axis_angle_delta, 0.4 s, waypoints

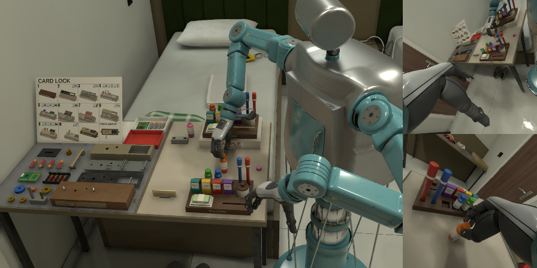R 326 -261 889, 4 10 -99, 88 48 8, 16, tips 15 31 125, 24 62 125, 6 61 125. L 395 305 1102, 1 0 -100, -47 88 -1, 96, tips 15 12 123, 21 -106 124, 4 -106 125. Base. Camera 728 971 1854, -21 -80 -55, -95 31 -9

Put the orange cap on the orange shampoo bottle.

right position: 0.0 0.0 -0.3; rotation: -0.96 0.28 -0.03 4.8; gripper: 0.1; thumb: 0.1 0.6 -0.1; index: 0.0 -0.3 -0.1; middle: 0.0 -0.2 -0.1
left position: 0.0 0.0 0.0
